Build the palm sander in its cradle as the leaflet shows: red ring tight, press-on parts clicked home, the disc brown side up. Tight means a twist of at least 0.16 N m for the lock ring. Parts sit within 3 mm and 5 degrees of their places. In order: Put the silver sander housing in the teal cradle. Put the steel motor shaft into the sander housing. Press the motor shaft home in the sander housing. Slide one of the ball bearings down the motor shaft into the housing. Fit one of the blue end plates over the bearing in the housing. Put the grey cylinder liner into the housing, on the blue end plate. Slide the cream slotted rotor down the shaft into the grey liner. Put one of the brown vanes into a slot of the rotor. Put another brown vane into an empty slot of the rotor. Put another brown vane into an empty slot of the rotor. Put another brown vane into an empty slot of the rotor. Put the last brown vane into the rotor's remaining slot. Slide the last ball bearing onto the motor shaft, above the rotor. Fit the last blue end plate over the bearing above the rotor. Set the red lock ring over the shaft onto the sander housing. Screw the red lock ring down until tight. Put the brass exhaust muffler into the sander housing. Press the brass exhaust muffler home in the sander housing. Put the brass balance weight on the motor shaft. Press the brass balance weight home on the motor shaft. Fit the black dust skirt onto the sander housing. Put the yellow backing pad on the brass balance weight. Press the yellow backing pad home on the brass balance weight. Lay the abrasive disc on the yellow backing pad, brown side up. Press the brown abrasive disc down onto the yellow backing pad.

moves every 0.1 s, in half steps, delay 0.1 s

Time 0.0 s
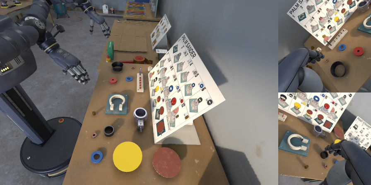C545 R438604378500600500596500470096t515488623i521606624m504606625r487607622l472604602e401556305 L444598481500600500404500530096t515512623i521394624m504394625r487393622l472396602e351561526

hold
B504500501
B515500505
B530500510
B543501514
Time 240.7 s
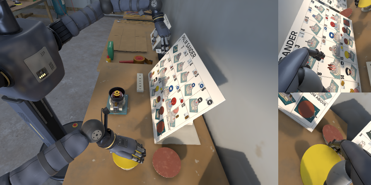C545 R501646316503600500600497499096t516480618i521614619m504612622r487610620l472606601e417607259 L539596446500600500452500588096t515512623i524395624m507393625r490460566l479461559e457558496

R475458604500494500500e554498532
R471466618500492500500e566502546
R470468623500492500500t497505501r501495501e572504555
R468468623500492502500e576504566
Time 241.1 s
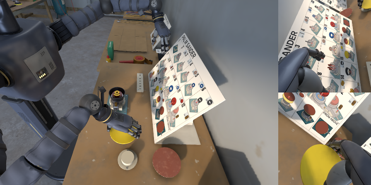C545 R495638342503600500600497504096t516480618i521614620m504612622r487610620l472606601e430607268 L539596446500600501452500588096t515512623i524395624m507393625r490460566l479461559e457558496

R470468623500492502500e578502576
R470468623500492500500e575500587
R468468623500492500500t497504502m501496501r501497501e573494595
R468468623500492500500e568488602
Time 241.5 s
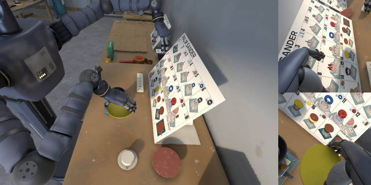C545 R488631368503600500599497510096t515479618i522614620m504611622r488610620l472606601e446607286 L539596446500600500452500588096t515512623i524395624m507393625r490460566l479461559e457558496

R470468623500492500500e562478605
R472480612500494500500e552460593
R475500593500494500500e538450573
R484520560e521466543
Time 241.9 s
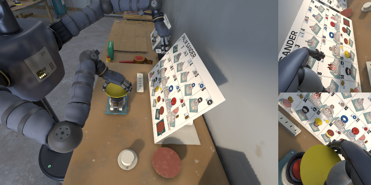C545 R483629389503600500599497514096t515478618i522614620m504611622r488610620l472606601e458599306 L539596446500600500452500588096t515512623i524395624m507393625r490460566l479461559e457558496

R492530526
R499526504t499505501i498494502r500496501
hold
hold
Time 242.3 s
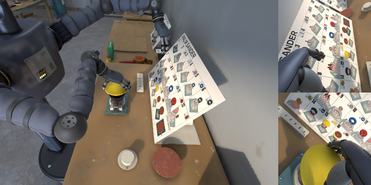C545 R482634392503600500599497515096t515479618i521613620m504611622r488609620l472606601e458600308 L539596446500600500452500588096t515512623i524395624m507393625r490460566l479461559e457559496

R498498500
hold
hold
hold
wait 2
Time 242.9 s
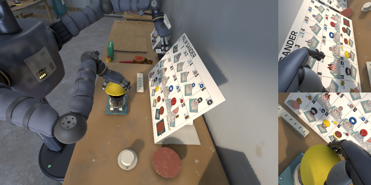C545 R482634392503600500599497515096t515479618i521613620m504611622r487609620l472606601e458600308 L539596446500600500452500588096t515512623i524395624m507393625r490460566l479461559e457559496

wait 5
Rm500496501r501496502
hold
hold
Rr501493502
hold
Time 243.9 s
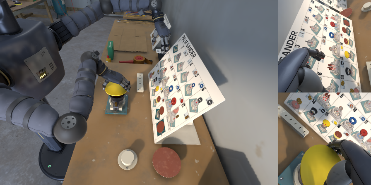C545 R482634392503600500599497515096t516478618i521613620m504611623r488609621l472606601e458600308 L539596446500600500452500588096t515512623i524395624m507393625r490460566l479461559e457559496

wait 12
Ri500495502r501494502
hold
hold
hold
hold
hold
hold
hold
hold
Rt497505502r501495501
hold
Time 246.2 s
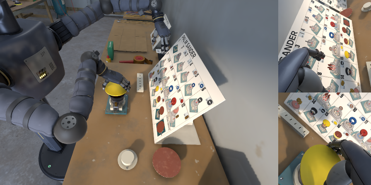C545 R482634392503600500599497515096t516478618i521613620m504611623r488609621l472606601e458600308 L539596446500600500452500588096t515512623i524395624m507393625r490460566l479461559e457559496

hold
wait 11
R500500500
R502504498504500501500
R502510498508500501500
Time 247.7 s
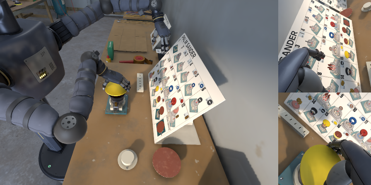C545 R482634392502600501599498515096t515478618i521613620m504611623r488609621l472606601e458600308 L539596446500600500452500588096t515512623i524395624m507393625r490460566l479461559e457559496

R500512498
R498512498
R500512498
R500512500
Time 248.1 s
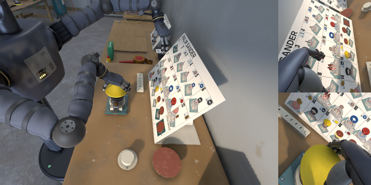C545 R482637392502600504599497515096t515478618i521613620m504611623r488609621l472606601e457603306 L539596446500600500452500588096t515512623i524395624m507393625r490460566l479461559e457559496

R500508500
hold
hold
hold
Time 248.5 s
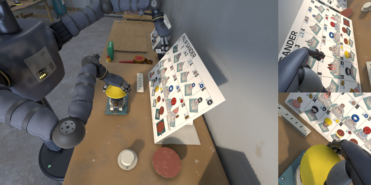C545 R482638392502600504599497515096t516478618i521613620m504611623r488609621l472606601e457603306 L539596446500600500452500588096t515512623i524395624m507393625r490460566l479461559e457559496

hold
Rt499505502
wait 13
Rt497506501
hold
hold
hold
hold
hold
hold
hold
hold
hold
hold
hold
Rt499504502i500496502m500497501r500496501
Rt499501500i500499500m500499500r500499500
Rt499499500i500501500m500501500r500501500l500501499
Rt502498499i500502499m500502499r500502499l500502498
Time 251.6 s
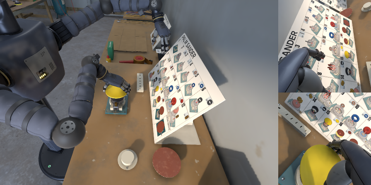C545 R482638392502600504599497515096t516477617i521615619m504612622r487610620l472606601e457603306 L539596446500600500452500588096t515512623i524395624m507393625r490460566l479461559e457559496

Rt500497498i500503498m500503498r500503498l500504497
Rt500496497i500504497m500504497r500504497l500505497
Rt500494496i500505496m500509494r500511492l500510492
Rt499496498r500509494l500509493
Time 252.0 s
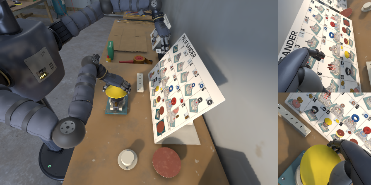C545 R482638392502600504599497515096t517473614i522619616m504617619r487615617l472612597e457603306 L539596446500600500452500588096t515512623i524395624m507393625r490460566l479461559e457559496

Rt499499499r500507495
hold
R500498500t499501500
R500486500496500503500
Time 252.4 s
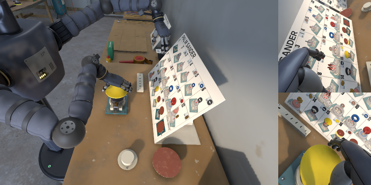C545 R482638392502600504599497515096t515472614i522621615m504622616r487622612l472617592e457603306 L539596446500600500452500588096t515512623i524395624m507393625r490460566l479461559e457559496

R504472501495500505500
R529476503494500503500
R556488507
R572498506498500500500
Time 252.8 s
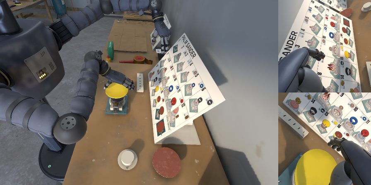C545 R488633393500600500599500515096t515472614i522621615m504622616r487622612l472617592e459600309 L539596446500600500452500588096t515512623i524395624m507393625r490460566l479461559e457559496

R572502504e506484511
R553504503e503490508
R533508503
R514510502
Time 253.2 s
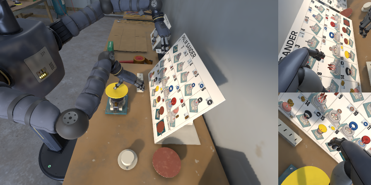C545 R500634394500600500599500515096t515472614i522621615m504622616r487622612l472617592e459598311 L539596446500600500452500588096t515512623i524395624m507393625r490460566l479461559e457558496

R504512501
R502512500
R502512500
R502514500
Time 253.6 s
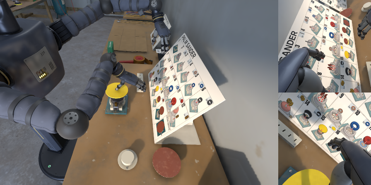C545 R501636394500600500599500515096t515471613i522621615m504622616r487622612l472617592e459599311 L539596446500600500452500588096t515512623i524395624m507393625r490460566l479461559e457558496

R502518500
R502522498t500501501
R502526498t500502501
R502530500
